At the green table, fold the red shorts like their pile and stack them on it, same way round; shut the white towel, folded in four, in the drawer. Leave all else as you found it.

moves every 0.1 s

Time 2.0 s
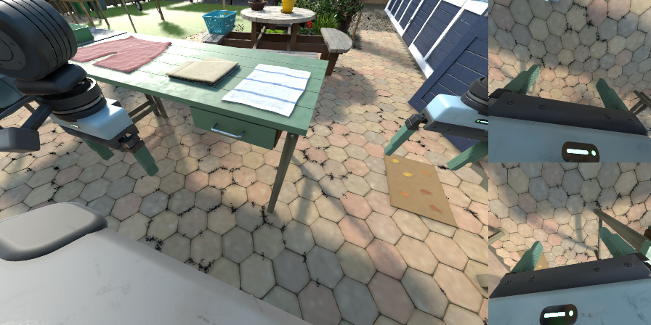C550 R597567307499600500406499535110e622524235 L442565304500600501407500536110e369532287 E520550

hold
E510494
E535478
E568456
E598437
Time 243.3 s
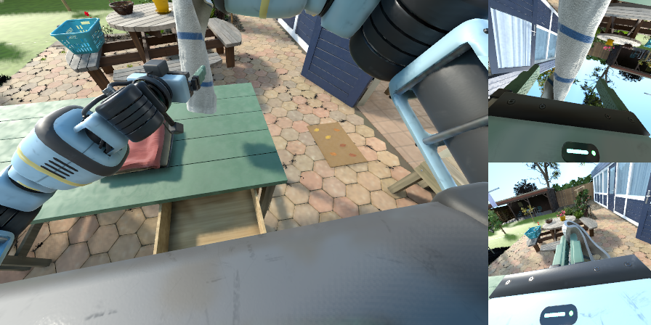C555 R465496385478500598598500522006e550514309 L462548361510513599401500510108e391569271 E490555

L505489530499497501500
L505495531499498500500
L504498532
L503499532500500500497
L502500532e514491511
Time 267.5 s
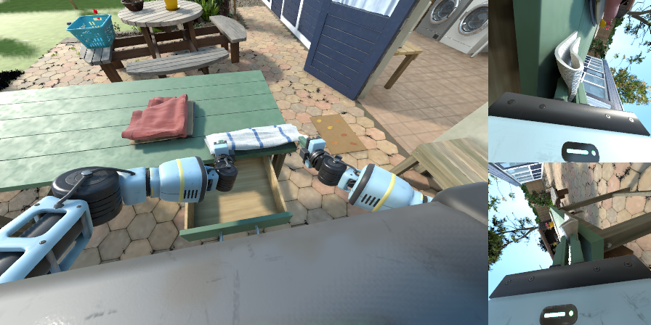C555 R562626369484530594505595470006e623590264 L478627365484531594495405530008e423577283 E490555

R501507490502500500500 L502502491502500500500
R502506491502500500500e502502493 L501502491502500500500e500501500
R502506491502500500500e502502494 L502501491502500501500
R501506492502500500500 L502500492502500501500
R501505493502500501500 L501502493
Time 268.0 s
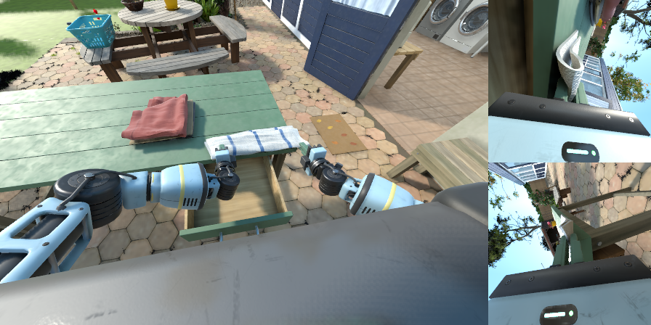C555 R563630363484527595505596474006e624591259 L479628359484527595495404527008e423578283 E490555

R501502496 L500501496501500500500
R500501498
R500500500
hold
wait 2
R501500498 L501500498
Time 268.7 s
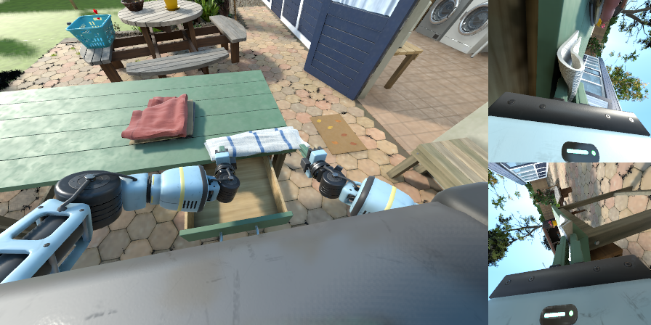C555 R563630362484526595504597475006e624592258 L479628358484526595495403526008e423579282 E490555

R503501496 L503500496
R504501494 L504500494
R503501493 L504501493
R503502493 L503501493
R504501493 L504501493
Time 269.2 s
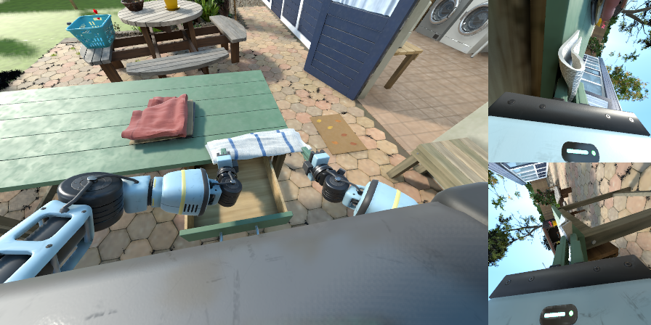C555 R565631359484526595504597475006e626591256 L481628355484526595495403526008e423580282 E490555

R504501494 L503500494
R503501495 L503500495
hold
R501500499
L500500500
hold
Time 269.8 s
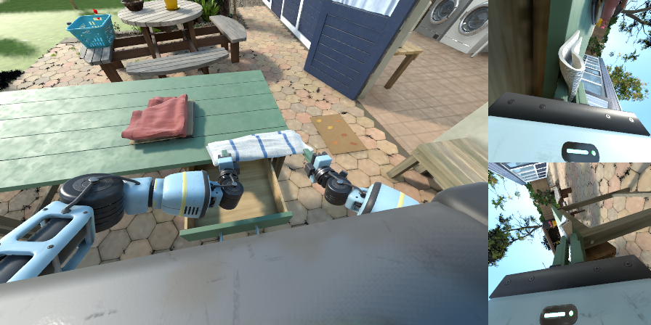C555 R566631357484526595504597475006e627590254 L482628353484526595495403526008e424580282 E490555

hold
R500501500500500500527
R501502501500499500500
R503502501
R505502502500498500526
R503501503501496500500
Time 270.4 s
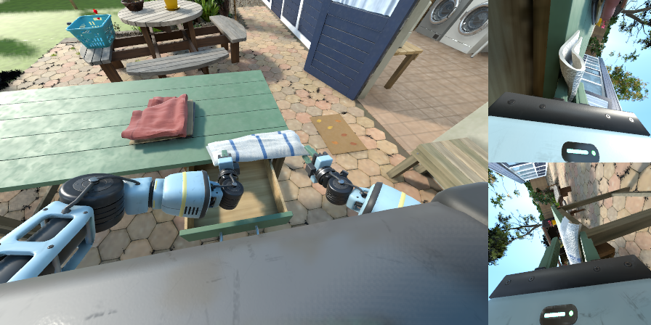C555 R567632358482526595505597475046e628590254 L482628353484526595495403526008e424580282 E490555

R501501504501495500500
R500501505501495501504
R500500505501495501500
R499500505501496500500
R499500506501496500500
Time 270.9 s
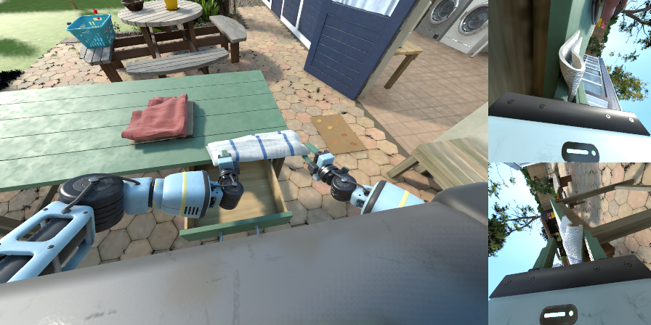C555 R567632360474523594506597477054e628590254 L482628353484526595495403526008e424580282 E490555

R499500505501496500500
R499501505501497500500
R499501505501497500504
R499500506501496501500
R499500505501496501500
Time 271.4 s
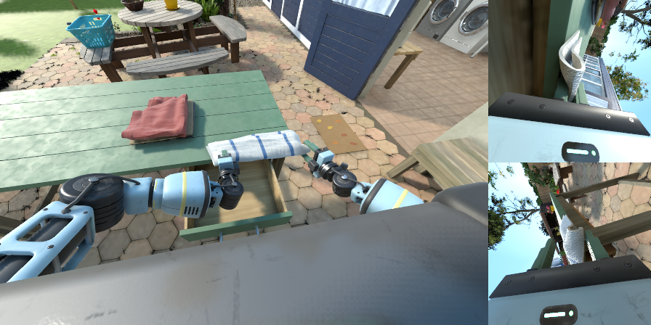C555 R567633363467521592507598480058e626592254 L482628353484526595495403526008e424580282 E490555

R499500505500497500500
R498500505501497500500
R498499506501496500500
R499501505501496500500e495506500
R497498506501496500500e491510498
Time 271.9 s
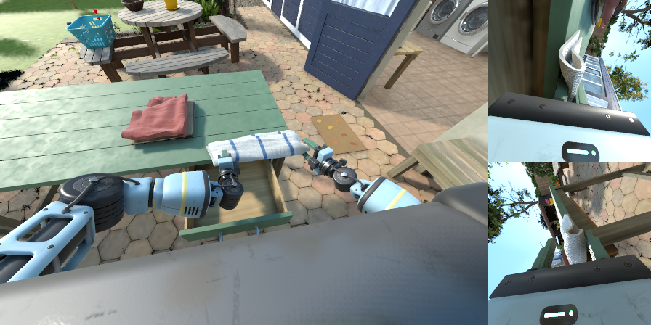C555 R566632366460520590508598482058e623595254 L482628353484526595495403526008e424580282 E490555

R492496508501495501500e478524490
R495498507501495501500e467534483
R504504504500497499500e468531484
R505504503500497499500
R501501504500496500500
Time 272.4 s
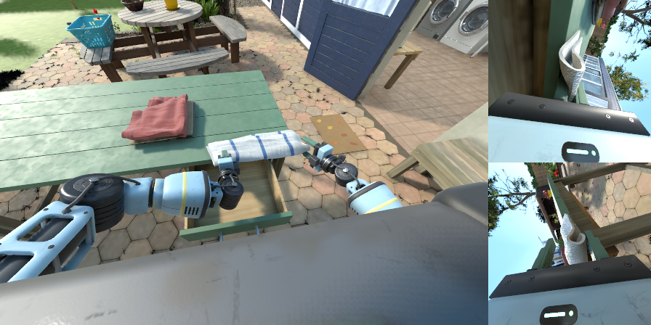C555 R566633369453519586509598483058e610609248 L482628353484526595495403526008e424580282 E490555

R498499505501495501500
R498500506501495501500
R498500505501495501500
R499500505501495500500
R499500505500495500500
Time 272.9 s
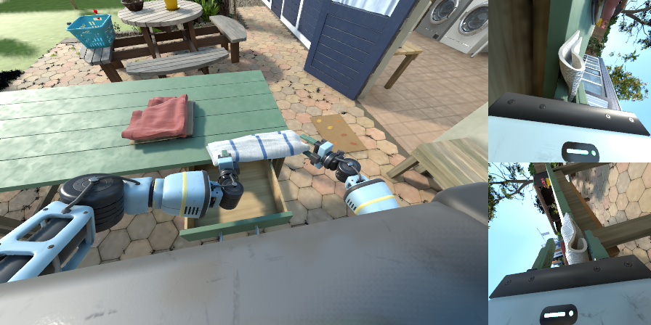C555 R565633372445517582510598486058e604611251 L482628353484526595495403526008e424580282 E490555

R499500505500495500500
R499500505501495500500
R499501505501495501500
R499500505500495501500
R498500504500495500500
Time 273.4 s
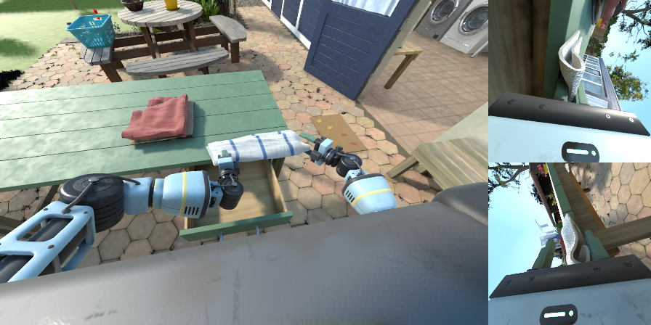C555 R564633375437516576510599487058e602611257 L482628353484526595495403526008e424580282 E490555

R499500505500495500500
R499501505500495500500
R498500505501495500500
R498500504501494501500
R499500504500494500500
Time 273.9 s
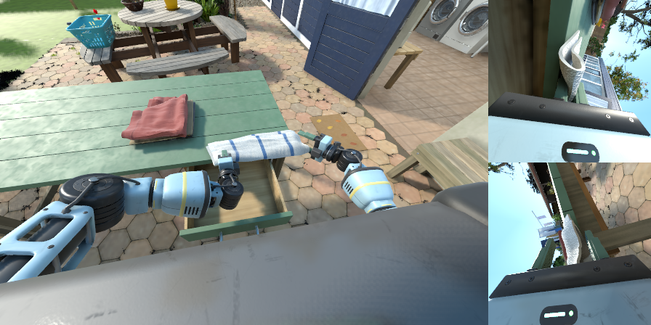C555 R563633377429514569510599490058e600609264 L482628353484526595495403526008e424580282 E490555

R499500505500495500500
R499500505500495500500
R499500503
R500500501500499500500
hold
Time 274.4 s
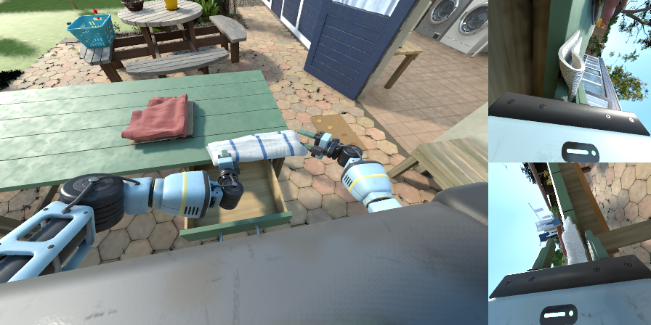C555 R562633379425514564511599491058e599606269 L482628353484526595495403526008e424580282 E490555

hold
hold
hold
R500500500500500500496
R500498500
R500495500
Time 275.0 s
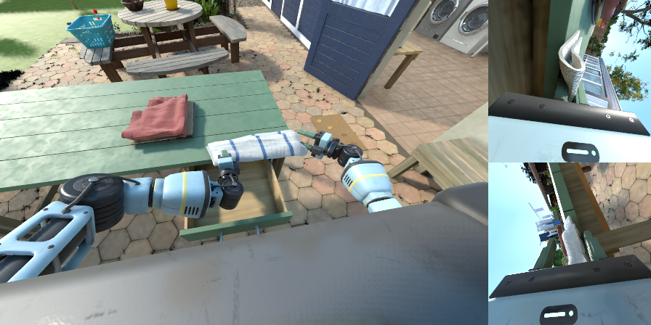C555 R562633379425514564511599491054e599606269 L482628353484526595495403526008e424580282 E490555

R500494499501500500495
R500495499
R499495499
R499494500
R500495500500500500496
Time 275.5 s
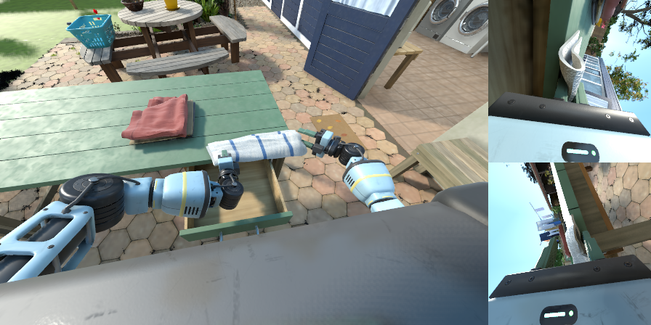C555 R562630379425514564511599492045e600606268 L482628353484526595495403526008e424580282 E490555

R499494500
R499495499
R499495499
R499495499500500501495
R499494500
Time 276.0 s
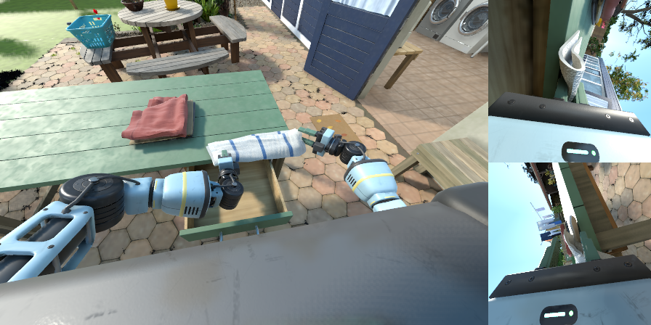C555 R562627378425513564510599492040e601606267 L482628353484526595495403526008e424580282 E490555

R499494500
R498494500
R498495500
R497497501
R496498501
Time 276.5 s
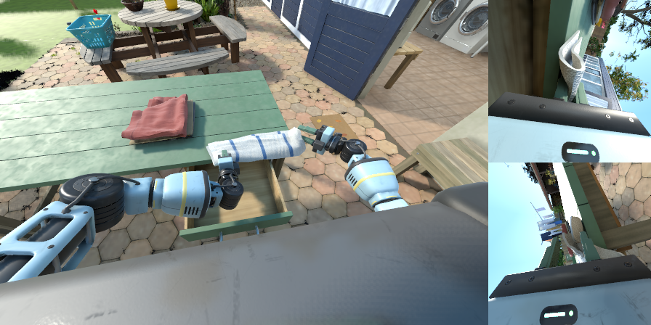C555 R560624379425513564510599492040e602606267 L482628353484526595495403526008e424580282 E490555

R494498501
R494499501
R495500501
R495500501
R496500501
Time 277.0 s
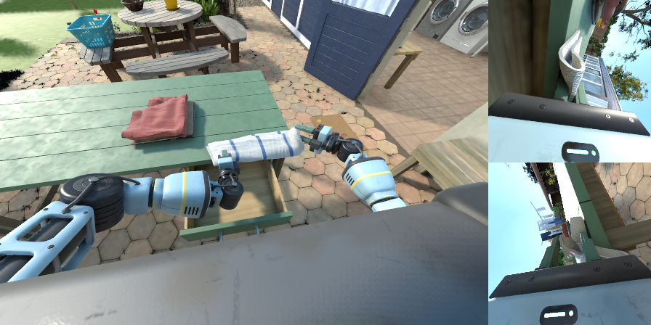C555 R557624379425513564510599492040e601606267 L482628353484526595495403526008e424580282 E490555

hold
hold
hold
hold
R500500500500500500485
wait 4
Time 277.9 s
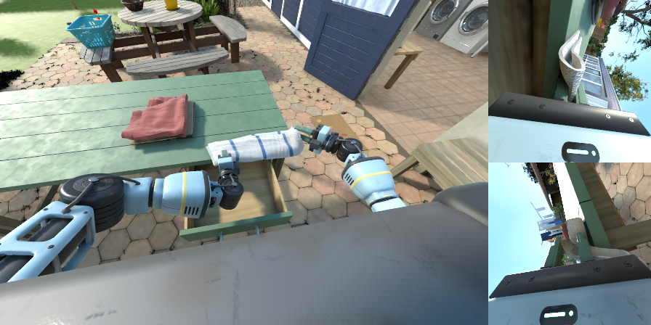C555 R557624379425513564510599492025e601606267 L482628353484526595495403526008e424580282 E490555

hold
hold
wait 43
R500500500500500500490
R500500500500500500490
R500500500500500500492
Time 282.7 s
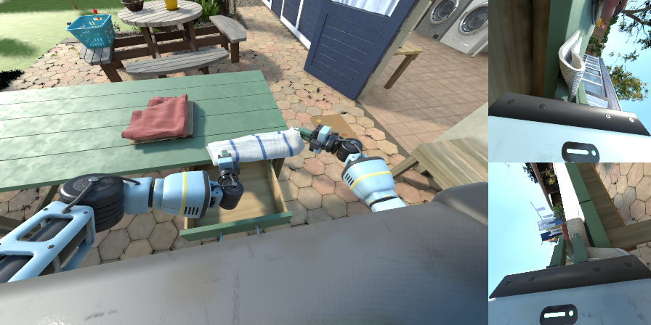C555 R557624379425513564510599492015e601606267 L482628353484526595495403526008e424580282 E490555

R500500500500500500493
hold
R500500500500500500495
hold
hold
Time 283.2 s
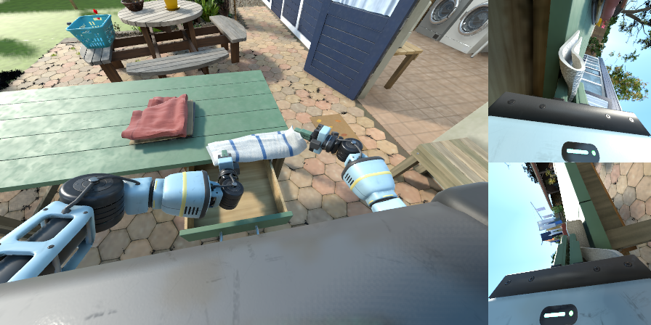C555 R557624379425513564510599492004e601606267 L482628353484526595495403526008e424580282 E490555

hold
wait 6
L501499496500500500523
L502498492500500500539
L502502488
L502509484499500500529
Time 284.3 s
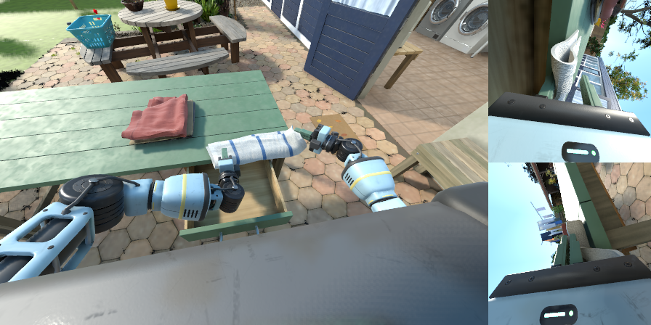C555 R557624379425513564510599492004e601606267 L482629349484526595496403526049e423581281 E490555

L503511481e502506497
L503507483500500500504
L503505483
L503501482500500500503
L503498482
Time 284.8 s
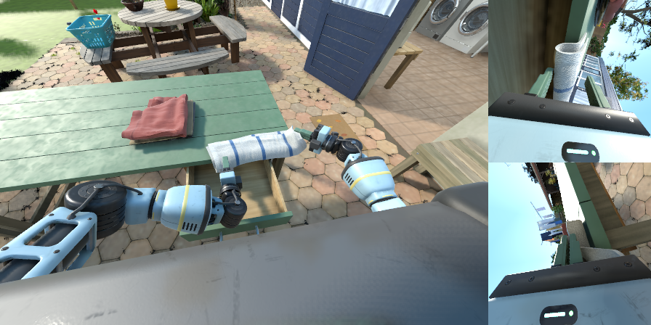C555 R557624379425513564510599492004e601606268 L484631340484526595495403526062e423584279 E490555

L502498482
L502497482
L502496484500500500504e500500500
L501495486e500499501
L501494489e499500501
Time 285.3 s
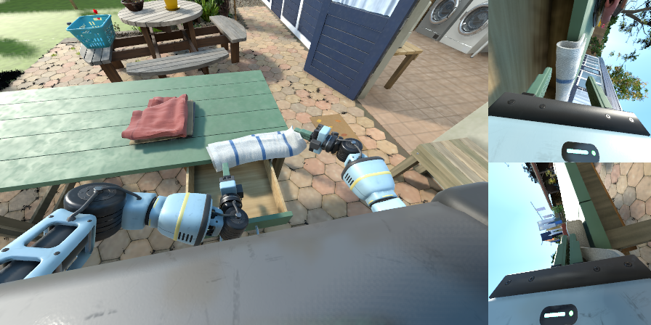C555 R557624379425513564510599492004e601606267 L485629331484526595495404526066e422585278 E490555

L501496494
R500500500
L500500500
hold
hold
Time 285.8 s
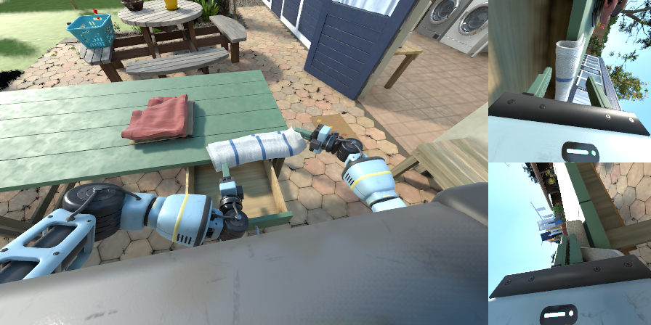C555 R557623379425513564510599492004e601606267 L485628330484526595495403526066e422585279 E490555

hold
R498498500500500496500 L495497499500501500500
R497495499501500492500 L490493497499502500500
R496493499502500491500 L486491496498503500500
R495493498502500490500 L485491496498503500500
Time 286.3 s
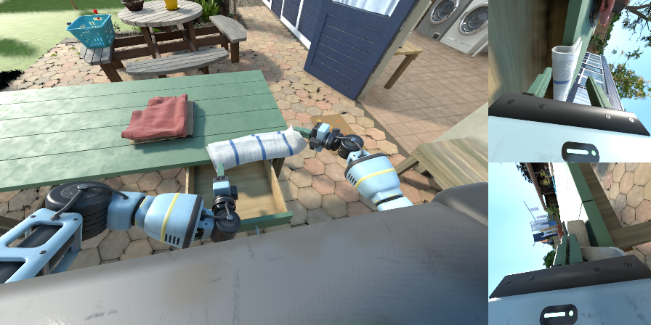C555 R556621379427520565521598494004e605604267 L480625328487528595496404528066e416582278 E490555

R495492499502500489500e511492500 L484491496498503500500
R495492499502500489500 L483491496498503500503
R494492499502500488500 L481490495498504500500e475484497
R494492498502500487500 L480490494498504500500e474483496
R493491498502500486500 L479488495498504500500e473483493
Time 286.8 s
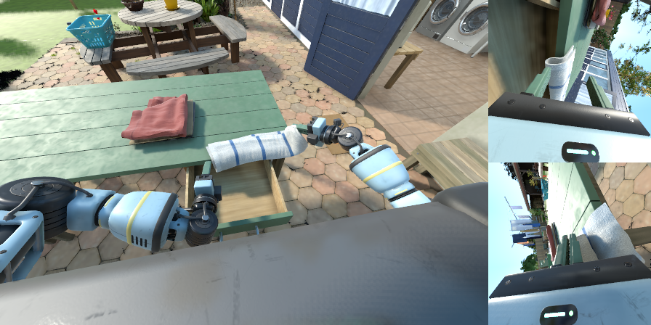C555 R553617378433534566543590497003e612598268 L470620326494532595498405532069e403575277 E490555

R492490499502500486500 L478488495498504500500e471482490
R491491499503500486500 L477489494498504499500e470481488
R490491498503500485500 L476490494497504499500
R490491498503500484500 L475489494497504500503
R490490498503500484500 L475489494498505500500
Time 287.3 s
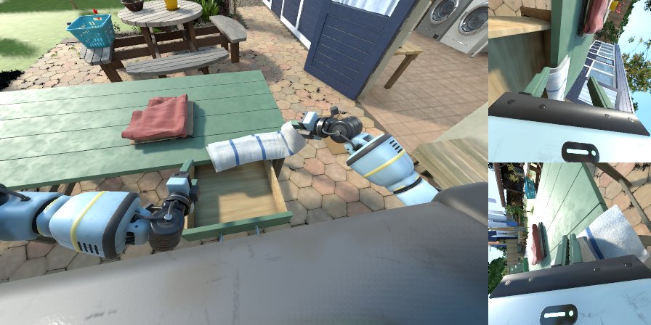C555 R547611378445548568567574501003e615593272 L457614322502536593501407536072e386565270 E490555

R489490498503500485500 L475490494498505500500
R488491498502501485500 L475489494497505500500e472476476
R487491499502501485500 L474489494497505500500e473475474
R487491498503500485500 L474491495498505500500e474479470
R486492497503500485500 L475492495498505500503e475485465
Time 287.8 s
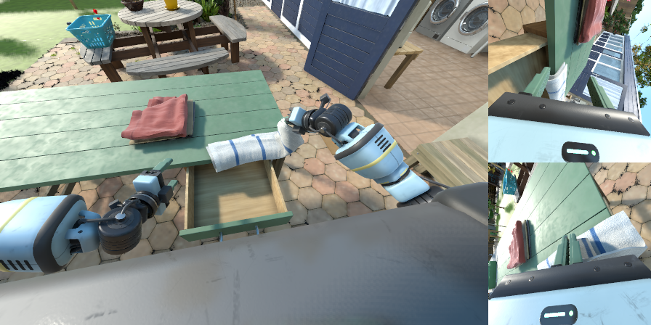C555 R540606376461559571585552504003e610592278 L443608319511541591505409540073e371553255 E490555

R486491498503500486500 L475491495498505500500e477490459
R485492498502500486500 L475492496498505501500e480490460
R485492498502500487500 L476492496498505501500
R486494497502500488500 L478493496498504500500
R486493498502500488500 L479493496498504500500
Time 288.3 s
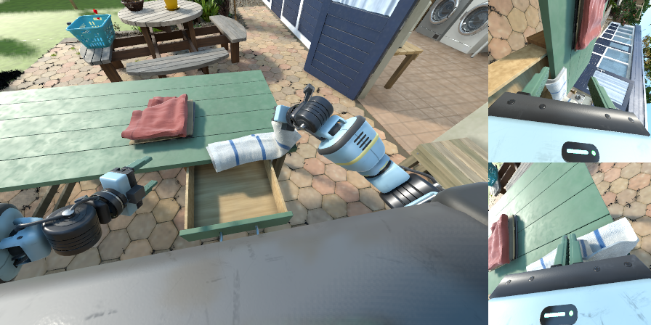C555 R532602375476564573595530506003e601591286 L429604317518544588509410543075e360546234 E490555

R486494498502500489500 L480494496499504500500
R487494498502500490500 L480495497499503500503
R488495498502500490500 L482495497498503500500
R490496498502500492500 L485495498499503500500
R494498499501500495500 L491497499
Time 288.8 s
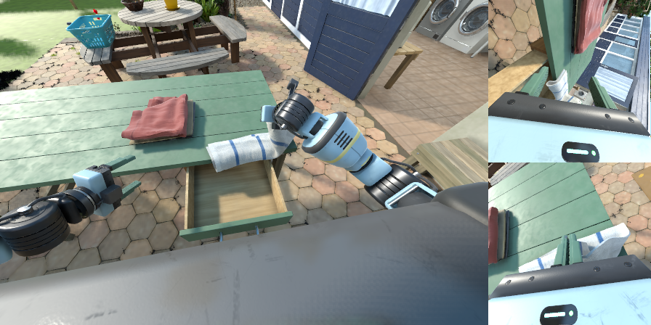C555 R525599374487565575599512506003e593590292 L420601315523546586512411545078e357543219 E490555

hold
R500500500
hold
hold
hold
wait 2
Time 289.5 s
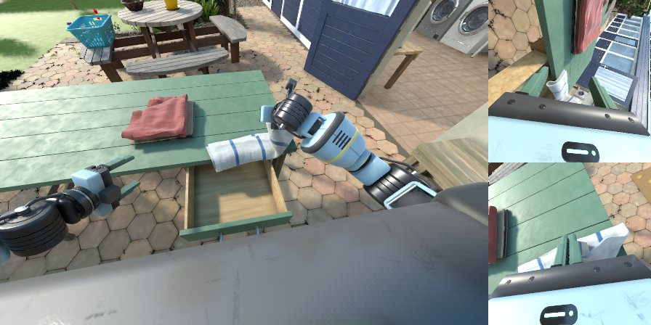C555 R525599374488565575599512506003e593589292 L420601315523546586512411545078e357543219 E490555

R504502501499500504500
R509504502499500507500
R512505502498500509500 L500500500
R513505502498500510500
R513506502498500511500e518500489
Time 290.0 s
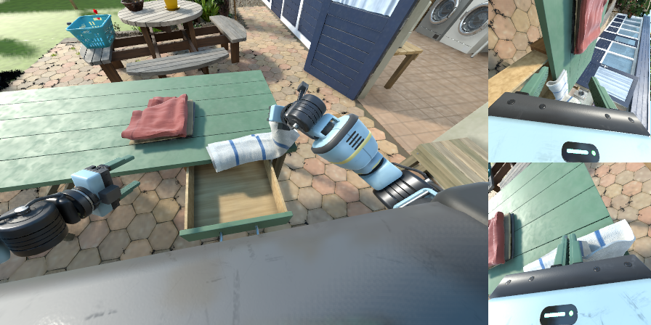C555 R530602375478564573596527506003e598591288 L420601315523546586512411545078e357543219 E490555

R513507502498500511500
R515508503498500512500
R515509503498500513500
R515509502497499514500
R515510502497499514500
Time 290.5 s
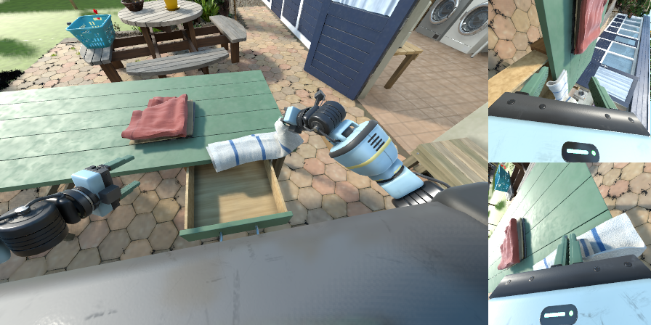C555 R539606376462560570587550504003e607591281 L419601315523546586512411545078e357543219 E490555

R516511503497500515500
R516511503497500515500
R516511503497500515500
R516511502497500515500
R516511502498500515500
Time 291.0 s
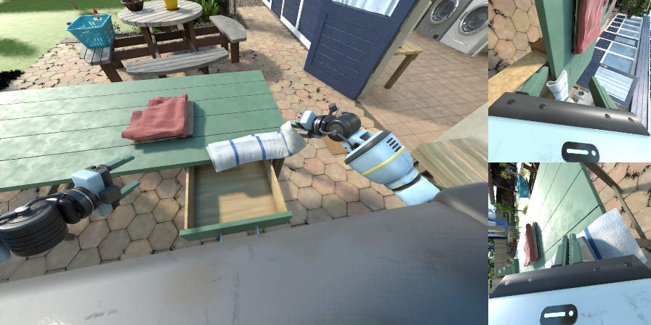C555 R548612378446550568569572501003e614592274 L419601315523546586512411545078e357543219 E490555

R515512502498500516500
R514513503497500516500
R514513503497500515500
R514513503497500514500
R513513502497500514500
